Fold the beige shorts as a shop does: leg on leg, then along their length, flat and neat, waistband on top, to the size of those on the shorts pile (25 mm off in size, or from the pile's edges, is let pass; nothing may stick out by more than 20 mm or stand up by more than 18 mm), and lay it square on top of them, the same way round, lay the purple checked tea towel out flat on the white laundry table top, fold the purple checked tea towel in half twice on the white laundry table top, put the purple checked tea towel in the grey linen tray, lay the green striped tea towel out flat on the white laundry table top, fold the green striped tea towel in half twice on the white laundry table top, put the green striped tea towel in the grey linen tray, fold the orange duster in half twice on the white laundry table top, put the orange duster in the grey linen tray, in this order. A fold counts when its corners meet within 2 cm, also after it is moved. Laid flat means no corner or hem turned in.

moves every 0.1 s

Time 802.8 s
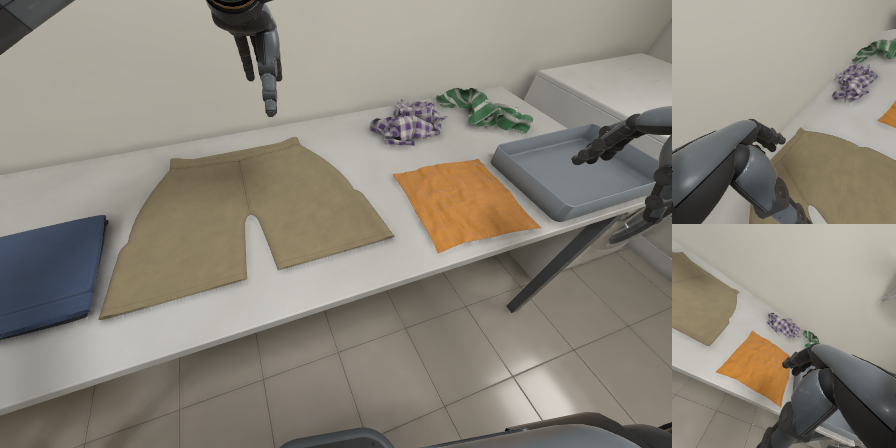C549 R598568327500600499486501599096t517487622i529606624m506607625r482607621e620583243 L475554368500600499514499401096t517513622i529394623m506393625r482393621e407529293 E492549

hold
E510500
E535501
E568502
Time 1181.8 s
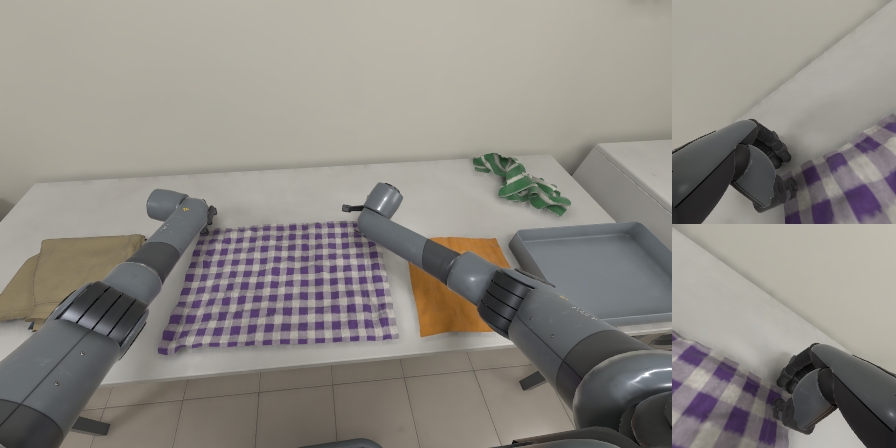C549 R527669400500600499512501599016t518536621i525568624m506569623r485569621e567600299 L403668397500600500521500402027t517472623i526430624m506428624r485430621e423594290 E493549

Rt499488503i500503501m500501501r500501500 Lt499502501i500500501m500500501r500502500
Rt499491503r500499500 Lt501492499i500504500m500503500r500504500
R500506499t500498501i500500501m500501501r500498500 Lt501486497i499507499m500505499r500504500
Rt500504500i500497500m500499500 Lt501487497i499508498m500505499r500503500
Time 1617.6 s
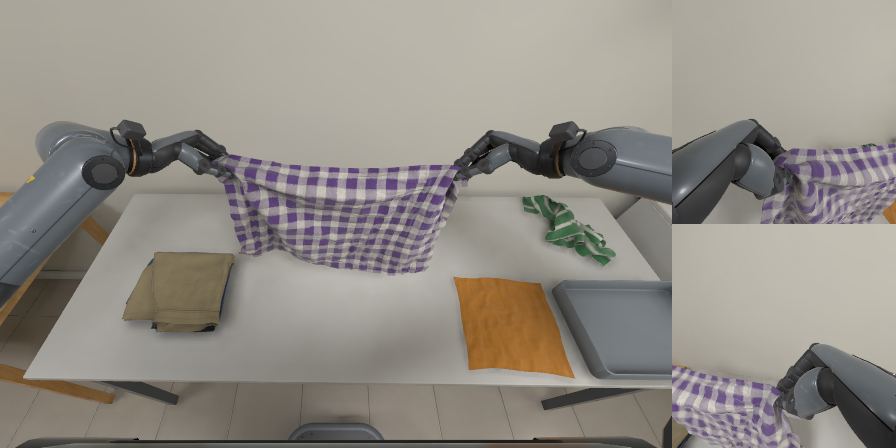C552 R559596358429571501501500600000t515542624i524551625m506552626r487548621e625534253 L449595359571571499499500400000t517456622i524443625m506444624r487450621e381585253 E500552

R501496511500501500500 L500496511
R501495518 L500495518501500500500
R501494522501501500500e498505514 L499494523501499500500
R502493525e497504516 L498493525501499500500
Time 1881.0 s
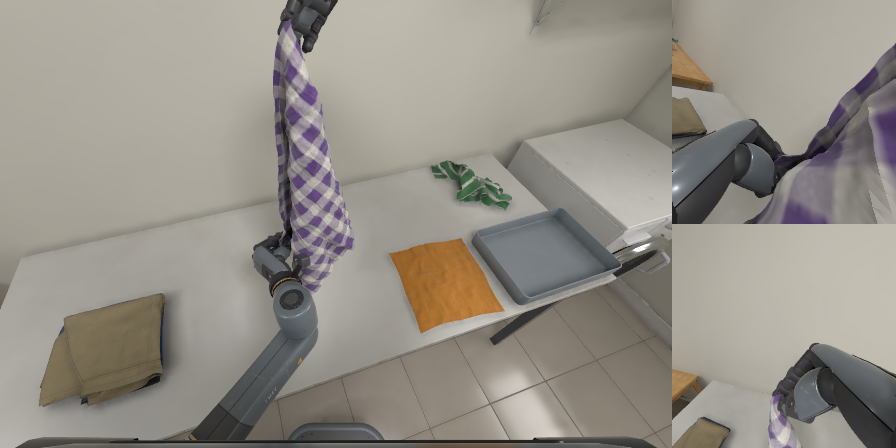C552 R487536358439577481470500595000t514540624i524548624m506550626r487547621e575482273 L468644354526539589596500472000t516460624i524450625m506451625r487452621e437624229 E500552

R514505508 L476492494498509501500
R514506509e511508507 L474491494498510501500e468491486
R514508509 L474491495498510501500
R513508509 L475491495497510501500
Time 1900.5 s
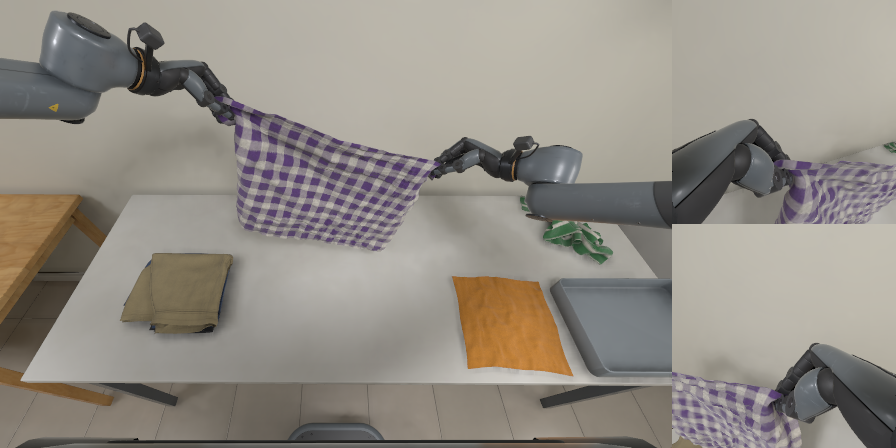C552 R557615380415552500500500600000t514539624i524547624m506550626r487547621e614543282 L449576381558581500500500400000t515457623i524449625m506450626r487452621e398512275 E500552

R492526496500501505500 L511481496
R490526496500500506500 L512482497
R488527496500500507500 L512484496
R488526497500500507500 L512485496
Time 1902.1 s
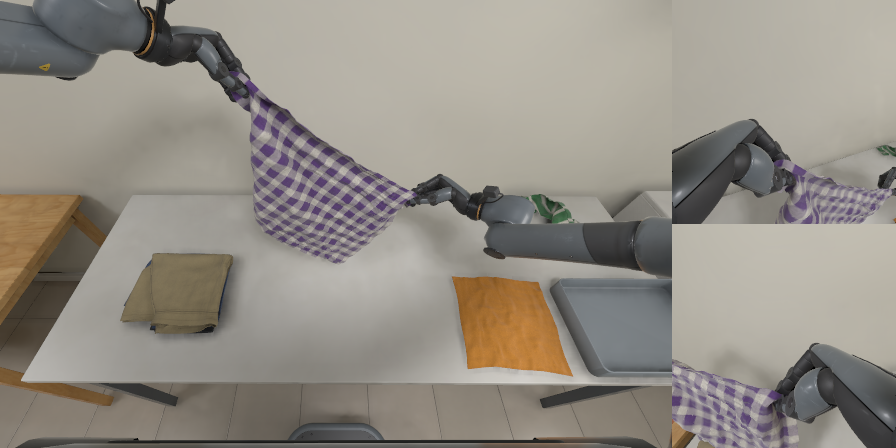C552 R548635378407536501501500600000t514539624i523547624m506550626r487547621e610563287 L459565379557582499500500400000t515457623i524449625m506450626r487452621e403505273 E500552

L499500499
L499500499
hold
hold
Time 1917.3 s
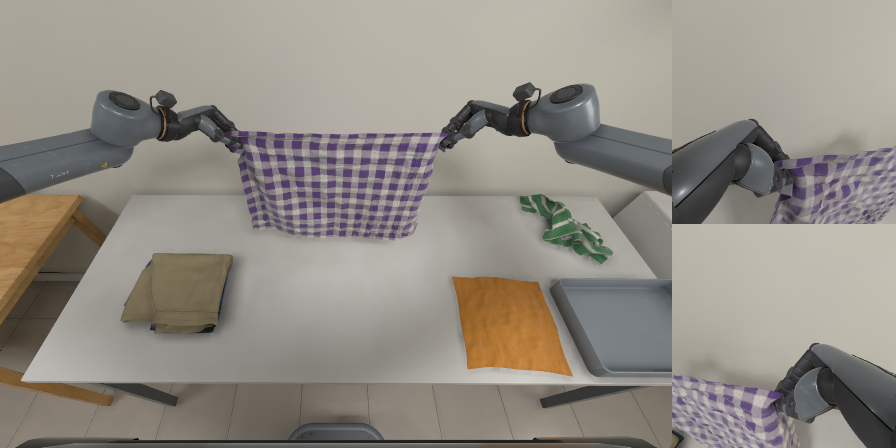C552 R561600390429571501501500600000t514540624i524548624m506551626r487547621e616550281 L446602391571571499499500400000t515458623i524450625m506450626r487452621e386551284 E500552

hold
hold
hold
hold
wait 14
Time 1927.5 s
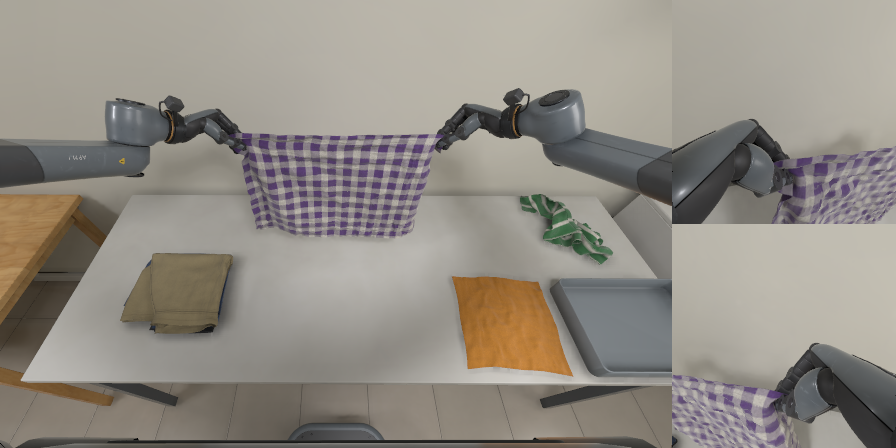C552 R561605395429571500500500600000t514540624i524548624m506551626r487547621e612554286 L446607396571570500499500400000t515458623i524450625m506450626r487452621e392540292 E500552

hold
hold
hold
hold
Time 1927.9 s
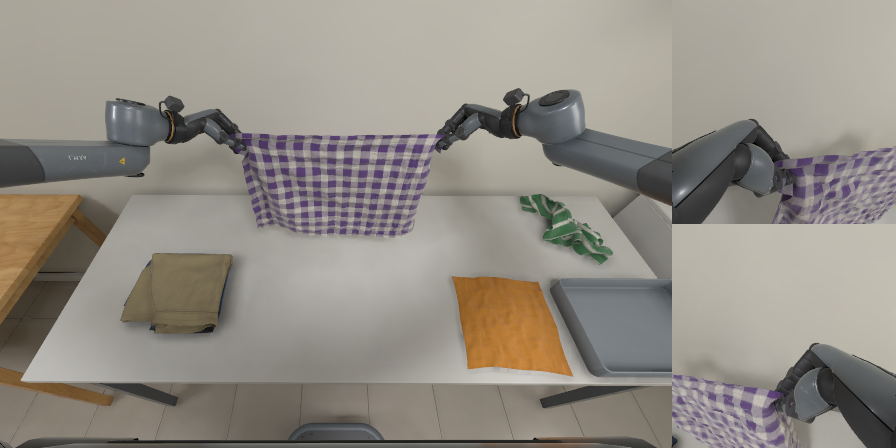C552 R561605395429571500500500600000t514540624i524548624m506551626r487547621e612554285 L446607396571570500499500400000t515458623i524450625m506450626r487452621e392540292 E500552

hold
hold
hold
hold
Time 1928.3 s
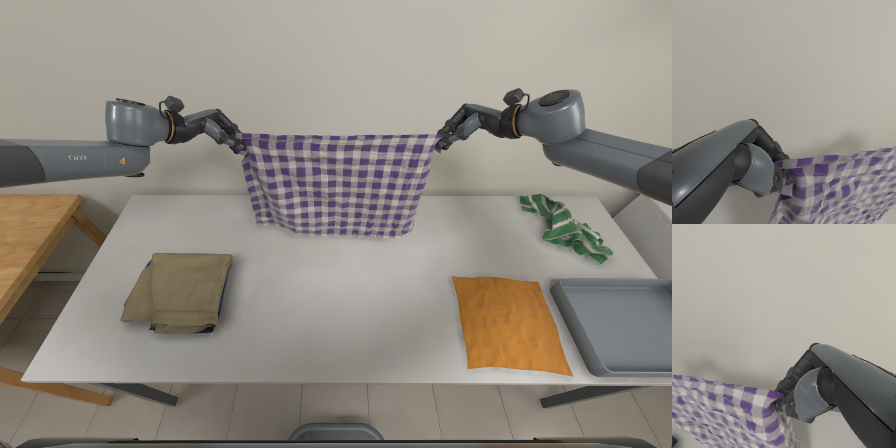C552 R561605395429571500500500600000t514540624i524548624m506551626r487547621e612554285 L446607396571570500499500400000t515458623i524450625m506450626r487452621e392540292 E500552

hold
hold
hold
hold
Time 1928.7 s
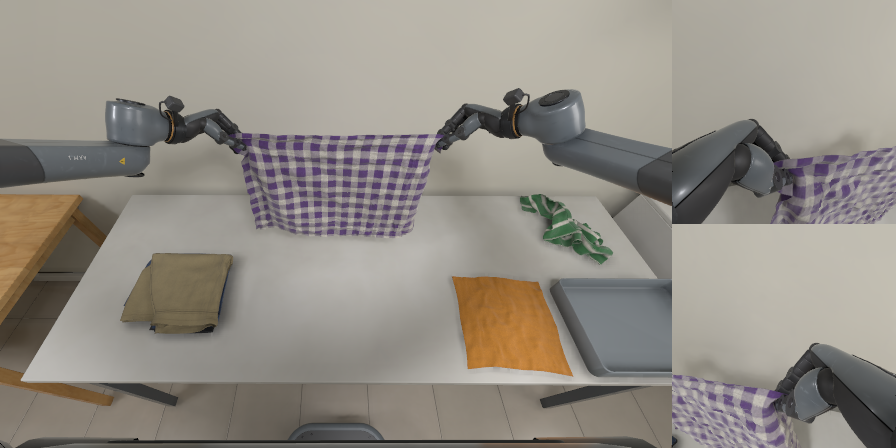C552 R561605395429571500500500600000t514540624i524548624m506551626r487547621e612554285 L446607396571570500499500400000t515458623i524450625m506450626r487452621e392540292 E500552

hold
hold
hold
hold
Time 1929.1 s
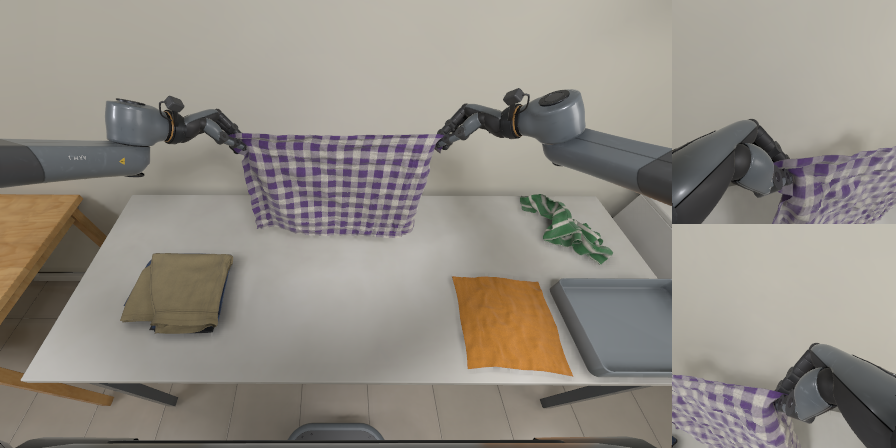C552 R561605395429571500500500600000t514540624i524548624m506551626r487547621e612554285 L446607396571570500499500400000t515458623i524450625m506450626r487452621e392540292 E500552

hold
hold
hold
hold
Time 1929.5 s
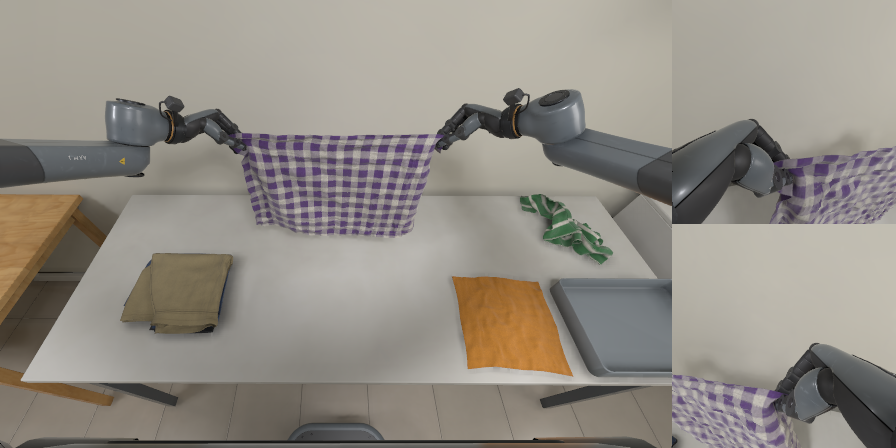C552 R561605395429571500500500600000t514540624i524548624m506551626r487547621e612554285 L446607396571570500499500400000t515458623i524450625m506450626r487452621e392540292 E500552

hold
hold
hold
hold
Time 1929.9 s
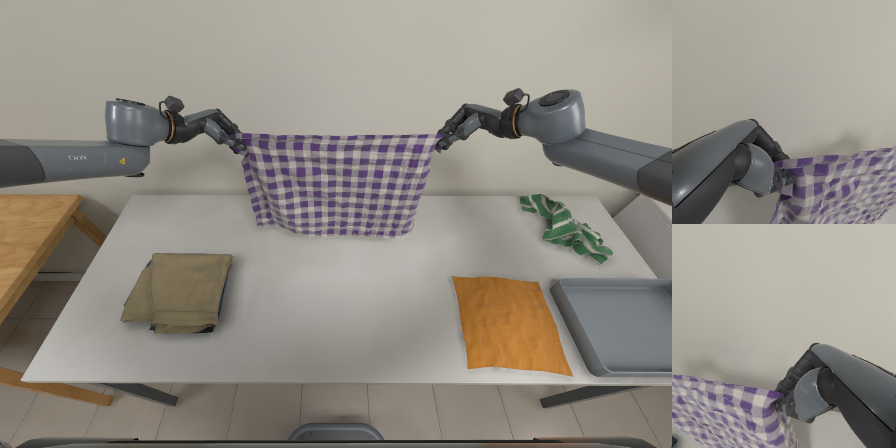C552 R561605395429571500500500600000t514540624i524548624m506551626r487547621e612554285 L446607396571570500499500400000t515458623i524450625m506450626r487452621e392540292 E500552

hold
hold
hold
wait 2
R500503502 L500502502
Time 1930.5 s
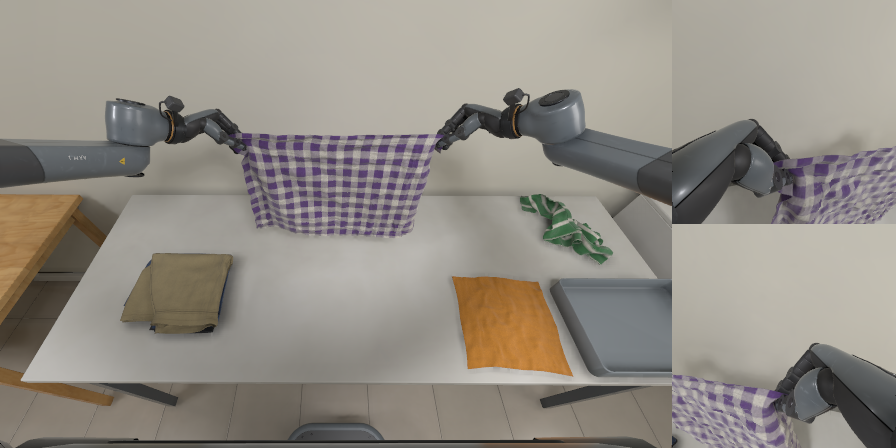C552 R561605395429571501500499600000t514540624i524548624m506551626r487547621e612554285 L446607396571570500499500400000t515458623i524450625m506450626r487452621e392540292 E500552

R500506505 L500505505500500501500
R500510509 L500509509
R501512512 L500512511
R500514513 L500513512
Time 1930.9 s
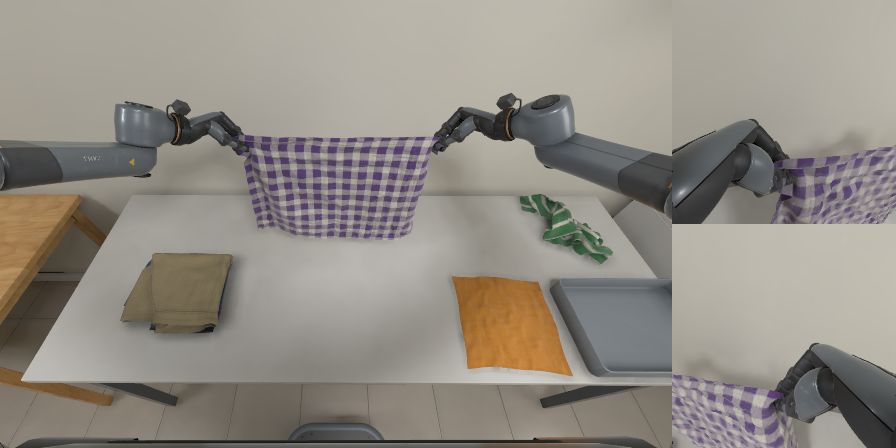C552 R561609399429571500500500600000t514540624i524548624m506551626r487547621e609557289 L446611400571571499499500400000t515458623i524450625m506450626r487452621e395544295 E500552

R500513513500501500500 L500513513
R500513512 L500513512
R500512511 L500512511
R500512511 L500512511
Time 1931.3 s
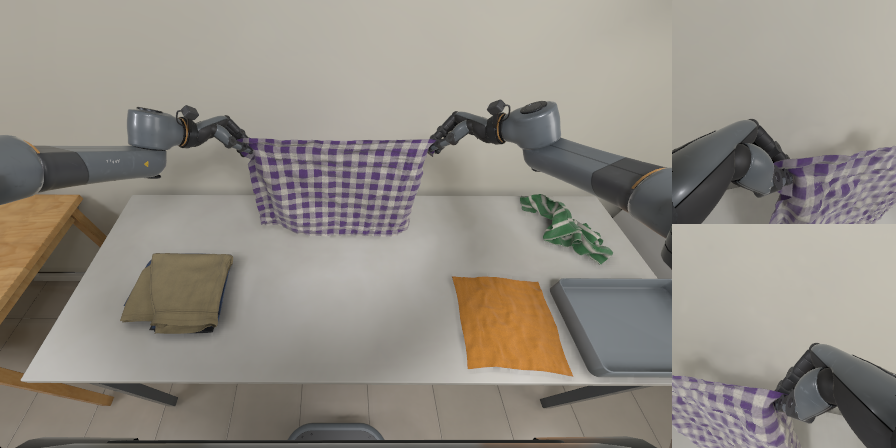C552 R561615404429571501501500600000t514540624i524548624m506551626r487547621e603562294 L446616405571571499499500400000t515458623i524450625m506450626r487452621e400550299 E500552

R500513511 L500512511
R500512511 L500511510
R500510510 L500510509500499501500
R500507507 L500507507
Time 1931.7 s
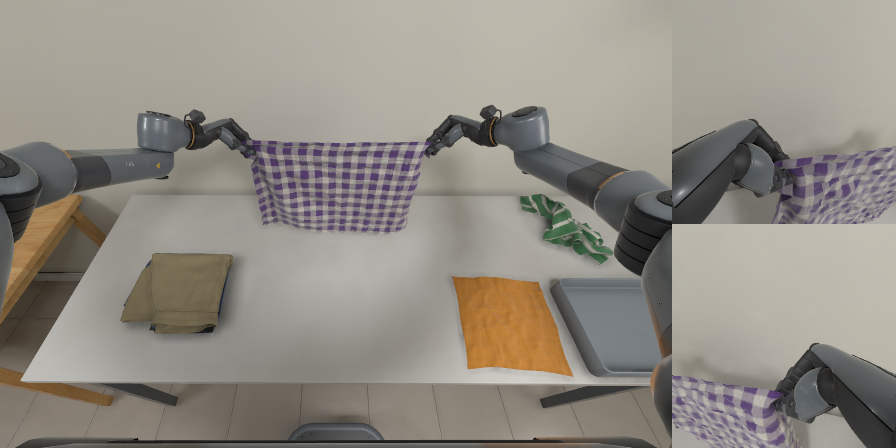C552 R561620409429571501501500600000t514540624i524548624m506551626r487547621e596567298 L446622410570571500500500400000t515458623i524450625m506450626r487452621e406555303 E500552

R500505504 L500504504
L499501501
hold
hold
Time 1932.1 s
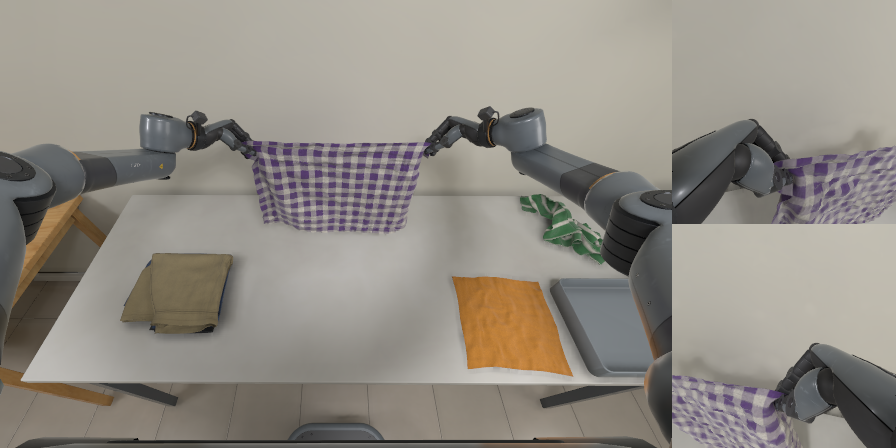C552 R561621410429571501501500600000t514540623i524548624m506551626r487547621e593569300 L446623411570571500500500400000t515458623i524450625m506450626r487452621e408557304 E500552

L500499500
hold
L500500500
R500504498500501501500 L500504498
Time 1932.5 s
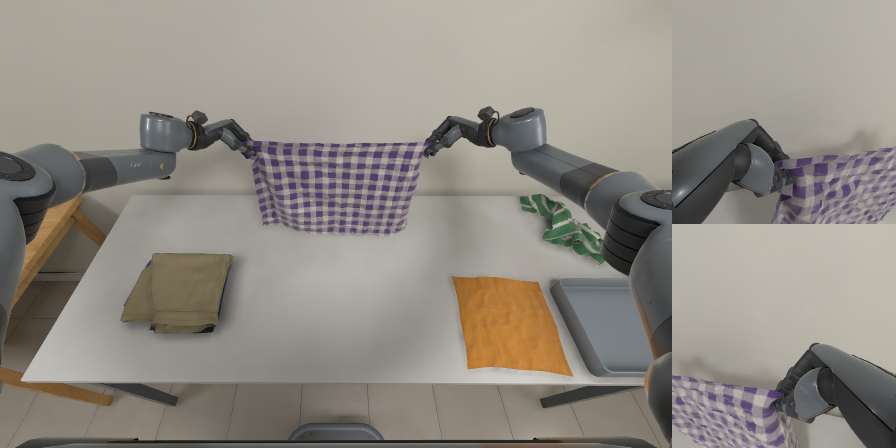C552 R561621410429571501501500600000t514540623i524548624m506551626r487547621e594569300 L446623411570571500500500400000t515458623i524450625m506450626r487452621e408557304 E500552

R500508494 L499508494501499500500
R501513490502502500500 L499513490502498500500
R501517487503503500500 L500517487503497499500
R500519484503503500500 L500519485504497499500
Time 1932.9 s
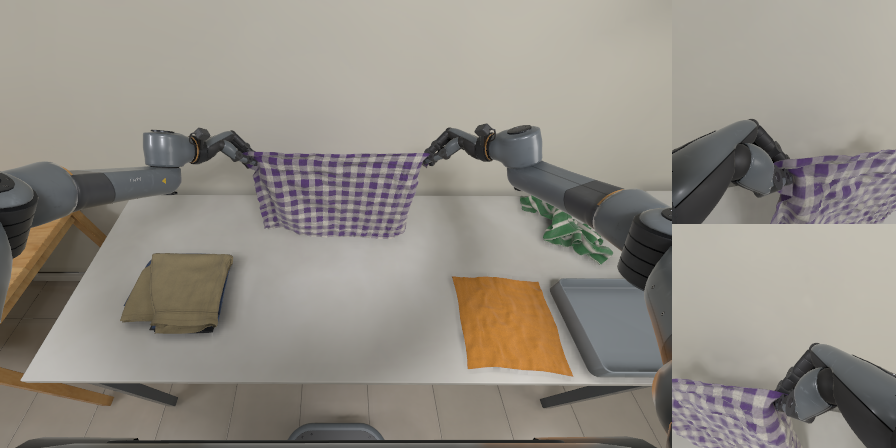C552 R561628406429570505505497600000t514540623i524548624m506551626r487547621e598571295 L446629407571571505503504400000t515458623i524450625m506450626r487452621e403560301 E500552

R500519484504503500500 L500518484504497500500
R500518484504502499500 L500517484503498500500
R500517484503501499500 L500517484502500501500
R500516483502500499500 L500517483502501502500
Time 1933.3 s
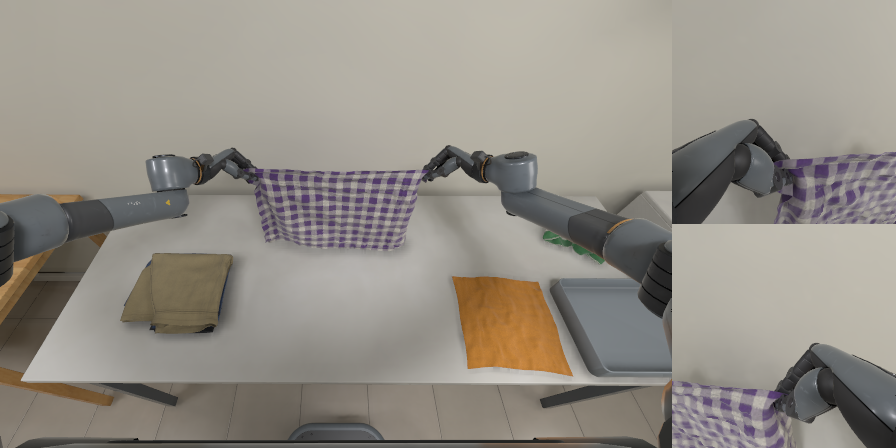C552 R561636399430571511507492599000t513540623i524547624m506551626r487547621e604576288 L446637400570571509505508400000t515458623i524450625m506450626r487452621e397566294 E500552

R500516482502498498500 L500516482503501502500
R500516482502498498500 L500515481503502502500
R500515481502498498500 L499514481502502502500
R500515480502498498500 L500515480502502502500
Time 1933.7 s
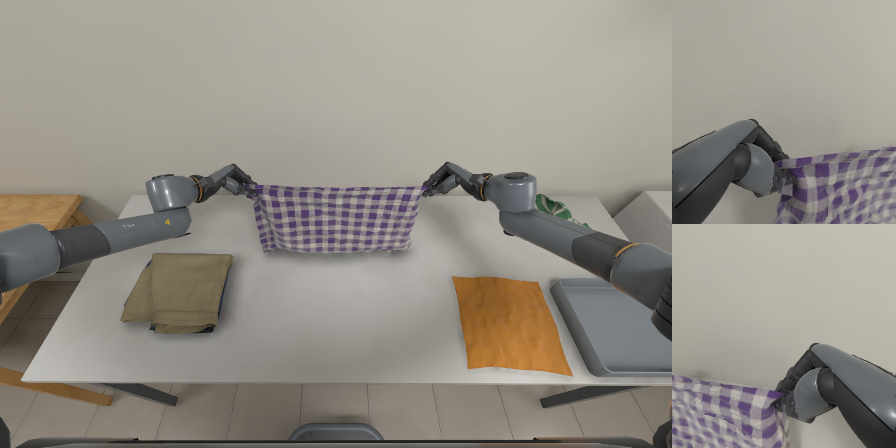C552 R561643391432573511504488599000t513540623i524547624m506551626r487547621e608580281 L446644392567573510502512401000t515458623i524450625m506450626r487452621e393572287 E500552

R500515481502498498500 L501515480502502502500
R500516481502498498500 L500514481502502502500
R499515481503498498500 L500514481503502502500
R500515481503498498500 L500515481503502502500
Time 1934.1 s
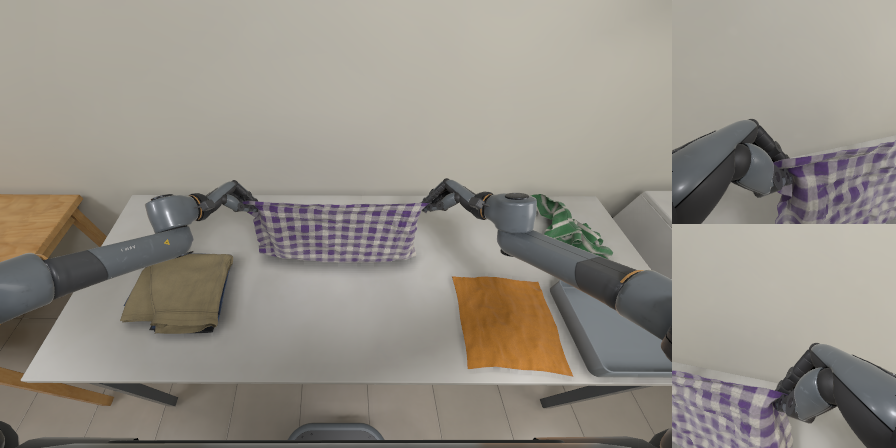C552 R561650382435575512501484599000t513540623i524547624m506551627r487547621e610585274 L446651383565575511499516401000t515458623i524450625m506450626r487452621e389578280 E500552

R500515481503498497500 L500516481503502502500
R499516481503498497500 L501515481503502503500
R499516482503499498500 L500516481503501503500
R500516482503499498500 L500515482503501502500t506472487
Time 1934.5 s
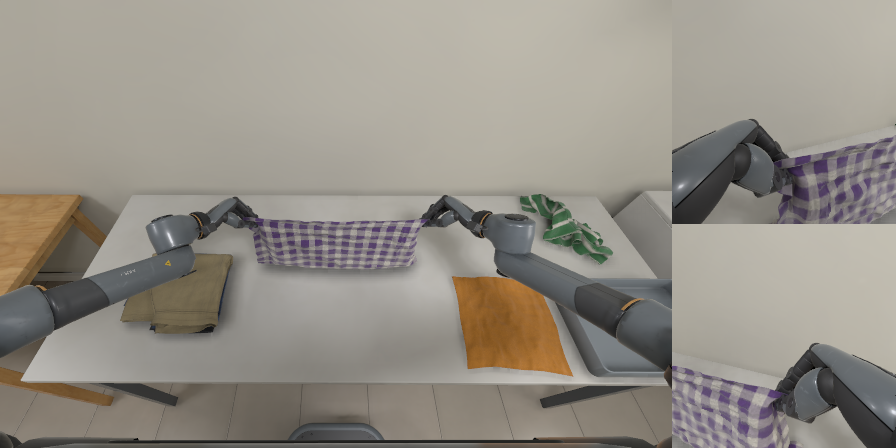C552 R561656375437576514498480598000t513540623i524547624m506551627r487547621e611590266 L446656376563577513496520402000t515457623i524450625m506450626r487452621e388585272 E500552

R500516481503498497500 L500516481503502502500
R500515482503498497500 L501515481503502502500
R500516482503499498500 L500516481503501503500
R500516481503499498500 L500515482504501503500
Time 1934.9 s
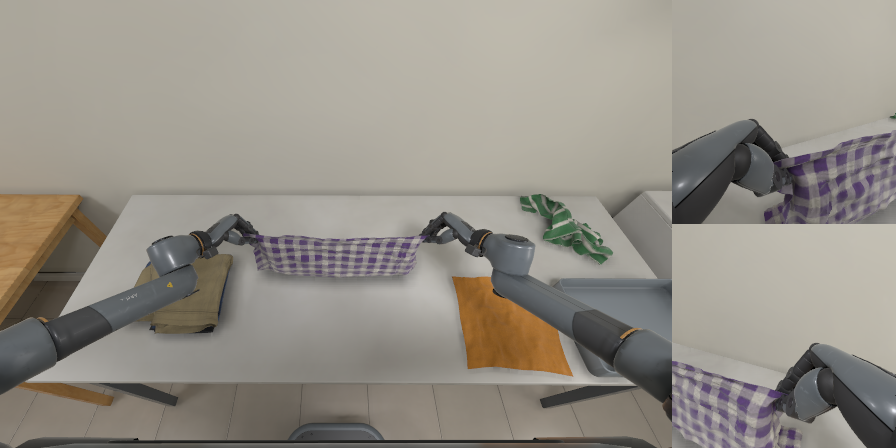C552 R561664366440578517495475597000t513540623i524547624m506551627r487547621e610596259 L446664367560579516493525403000t515457623i524450625m506450626r487452621e389592263 E500552

R500516481504498498500 L500515481504502502500
R500515481504498498500 L501516481503502502500
R499516481503499497500 L501516481503501503500
R499516482503499497500 L501515481503501503500
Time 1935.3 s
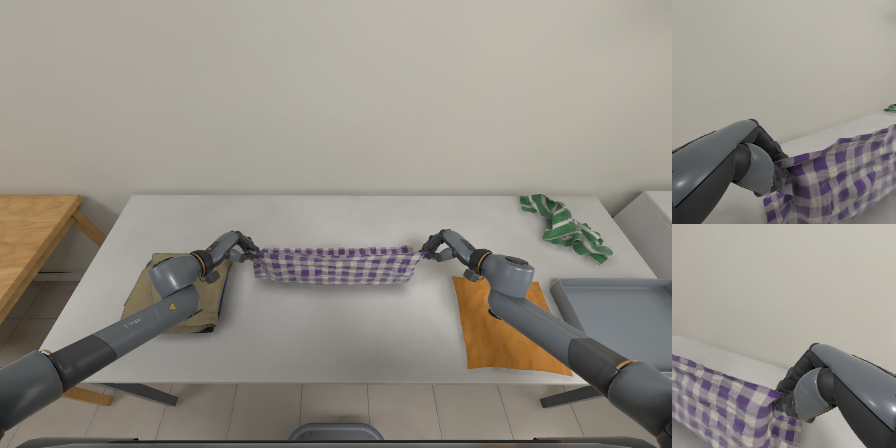C552 R561671358443580520492471595000t513540623i523547624m506551627r487547621e607601250 L446671359557580519490530405000t515457623i524450625m506449626r487452621e390598254 E500552

R499516481503498498500 L500515481503502502500
R500515481504498497500 L500516481504502502500
R500515481505499497500 L500516481505502503500
R499515481505498497500 L501515480505502504500
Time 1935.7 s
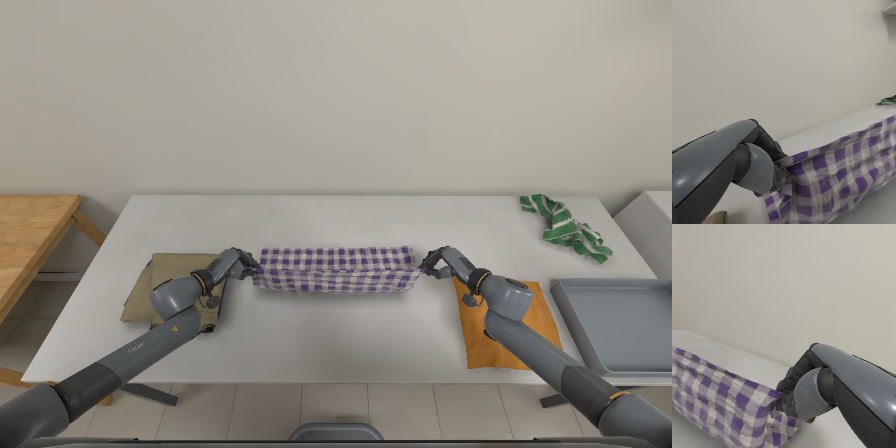C552 R561678350446581524488465593000t513540623i523547624m506551627r487547621e603607242 L446678351554581523486536408000t515457623i524450625m506449626r487452621e393604246 E500552

R500516481505498497500 L500515481505502504500
R500516481505498497500 L500515481505502503500
R500516481505498497500 L500515481505502503500
R500515481505498496500 L501515481505502503500
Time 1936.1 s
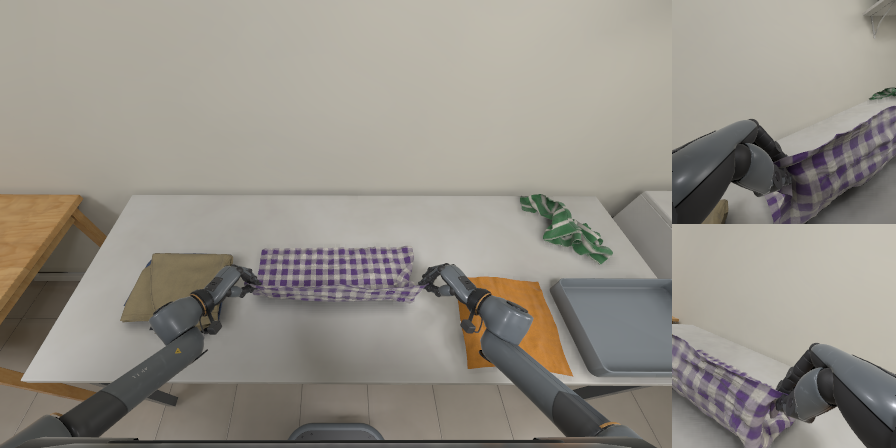C552 R561685342449581528483458589000t513540623i523547624m506551627r487547621e597611234 L445685343551581528482542411000t514457623i524450625m506449626r487452621e398608238 E500552

R500515481505498496500 L501515481505502503500
R499515481505498497500 L500516480505502504500
R499516481505498497500 L501515480505502504500
R500516481505498496500 L501514481505502503500
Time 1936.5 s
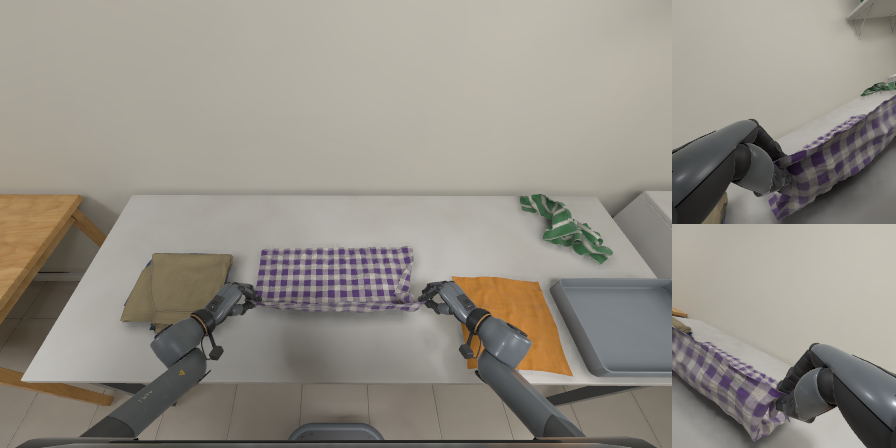C552 R560692333453581533478452585000t513540623i523547624m506551627r487547621e592614228 L446691334547582533477548415000t514457623i524450625m506449626r487452621e403611231 E500552

R500515481505498497500 L500515481505503503500
R500515480505498497500 L500515480505503503500
R499515480506498496500 L500515480506502504500
R500514480507497496500 L501514480507502504500
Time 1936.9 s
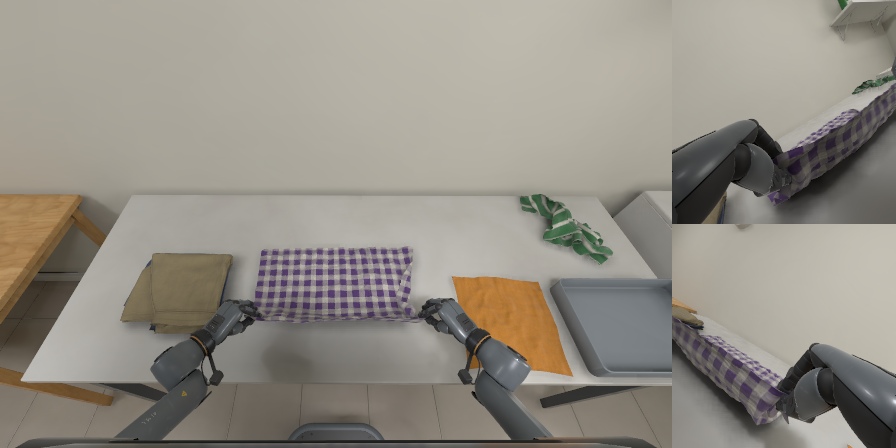C552 R560698325456581539473446580000t513541623i523547624m506551627r487547621e586617223 L446698326544581539471554421000t514457623i524450625m506449626r487452621e407614226 E500552

R500514480507497496500 L501514480508503504500
R500515480507497496500 L500514479507504504500
R500515480508497496500 L500514479507504504500
R500514480508497496500 L500514479508503504500
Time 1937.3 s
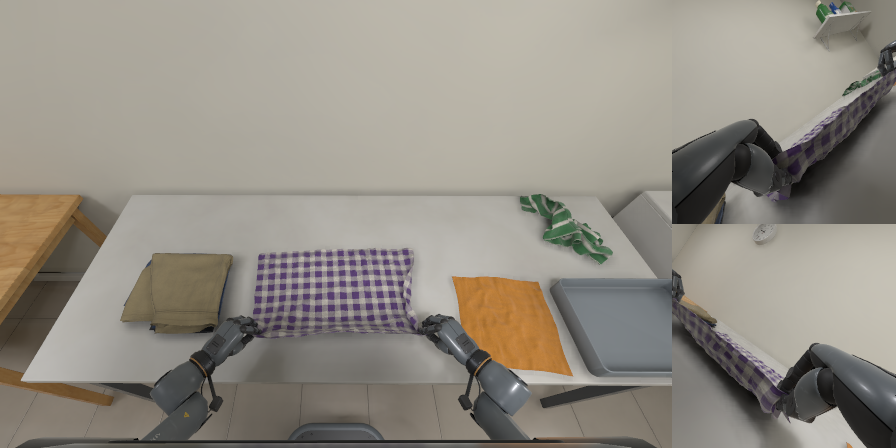C552 R560705316459578547466439572000t513541623i523547624m506551627r487547621e581618221 L445704317541578546464561429000t514457623i524450625m506449626r487452621e412616223 E500552

R499514480508497496500 L501514480508503504500
R500513482507497496500 L501512482507503504500
R500511484506498497500 L500510484506503503500
R500509488505498497500 L500509487505502502500
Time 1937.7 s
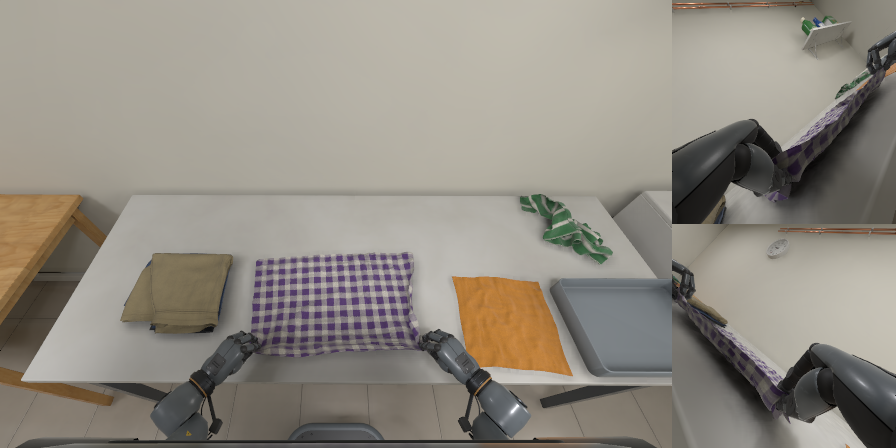C552 R560710309461575553460434564000t513541623i523547624m506551627r487547621e577620222 L445709309539575553458566437000t514457623i524450625m506449626r487452621e416617222 E500552

R500506491503498498500 L500506492503501502500
R500503495501499499500 L500503496501501501500
hold
hold
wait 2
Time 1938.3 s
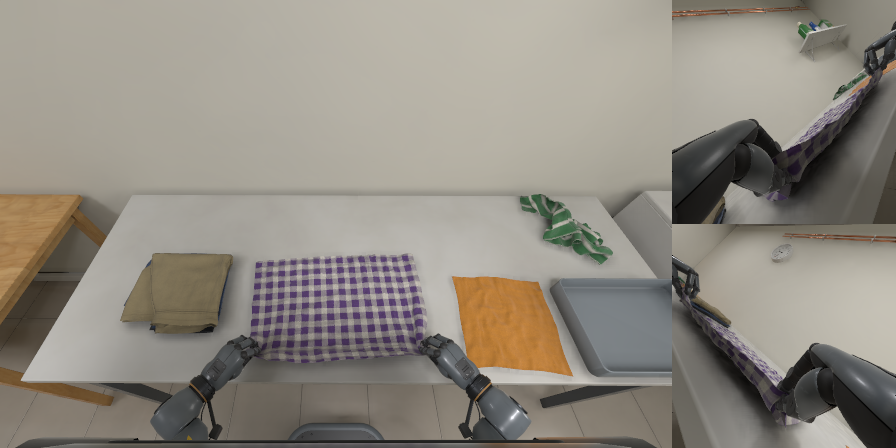C552 R560711307462575554458434562000t513541623i523547624m506551627r487547621e577620222 L446710308539575554457566439000t514457623i524450625m506449626r487452621e417618222 E500552

hold
hold
R501500500 L500500499501500500500
hold
L500500500
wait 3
R500500500
hold
hold
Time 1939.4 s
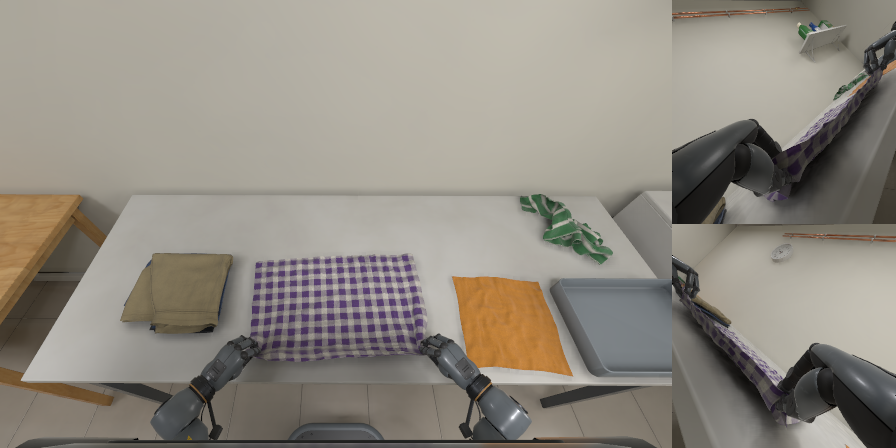C552 R560711307462575554458434562000t513541623i523547624m506551627r487547621e577620222 L446710308539574554457567440000t514457623i524450625m506449626r487452621e417618222 E500552

hold
R500501500501500500500 L500501500
R500503499 L500502499
R500504498 L500504498
R500504498 L499505497
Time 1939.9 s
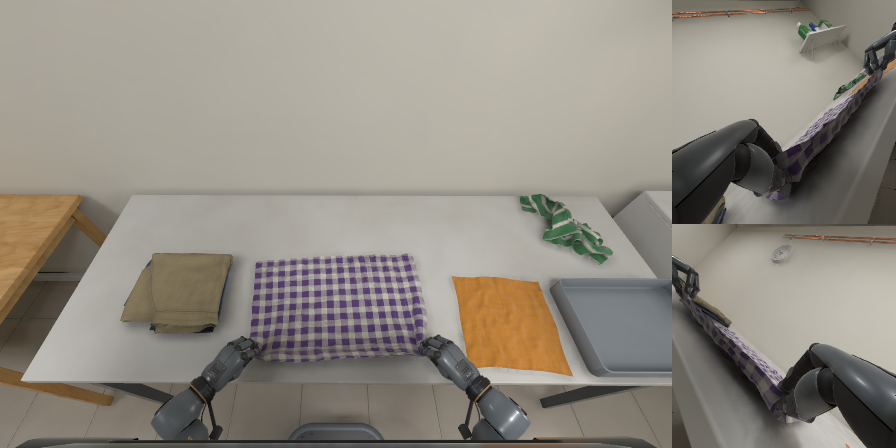C552 R560712306462574555458433561000t513541623i523547624m506551627r487547621e576621223 L446711307539574554457567439000t514457623i524450625m506449626r487452621e418618223 E500552

R500504498 L499504498
R500504498 L500503498
R500503498 L500503498
R500502499 L500502499
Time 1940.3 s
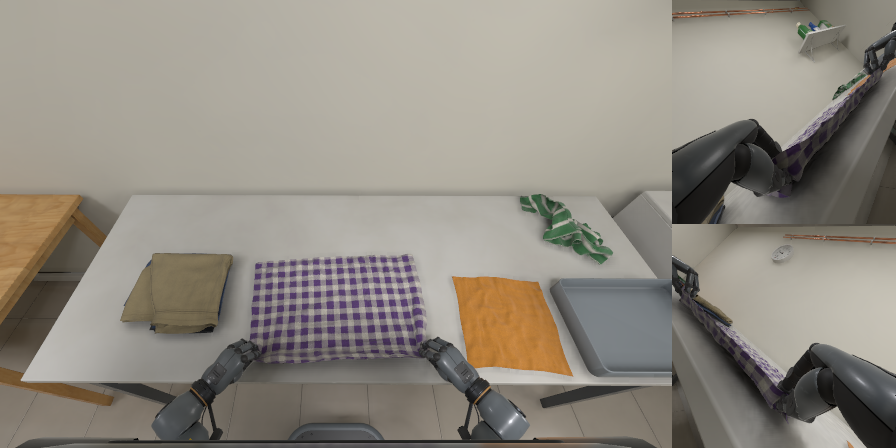C552 R560714306462574555458433561000t513541623i523547624m506551627r487547621e575621225 L445713306539574554457567439000t514457623i524450625m506449626r487452621e419619224 E500552

L500501500
hold
R500500500501500500500
hold
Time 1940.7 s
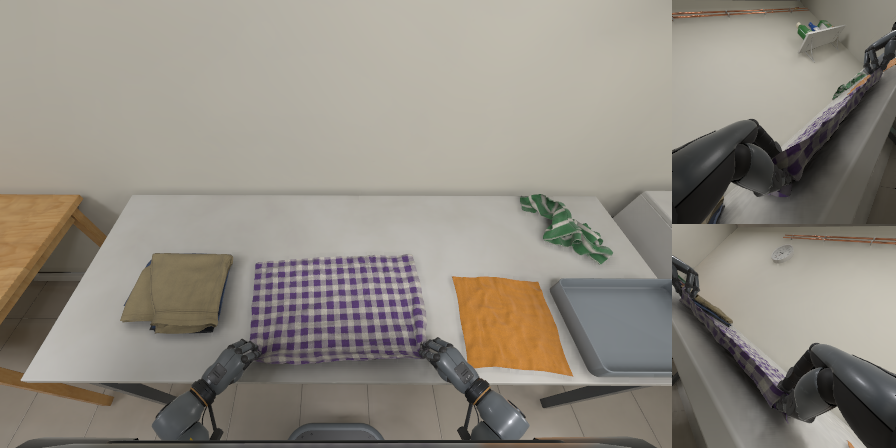C552 R560714305462574555458433561000t513541623i523547624m506551627r487547621e575621226 L445713306539574554457567440000t514457623i524450625m506449626r487452621e419619224 E500552

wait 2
Rt507528487 Lt506473487i499517492
Rt506519492i499493497m500494495r500505501 Lt505483492i499509496m500505497r500495500
Rt504501498i501508500m500508499r499514501 Lt503502499i501495500m500494499r499487501
Rt504488500i502517501m500513498r499516501 Lt502515501i501486501m500487499r499484500
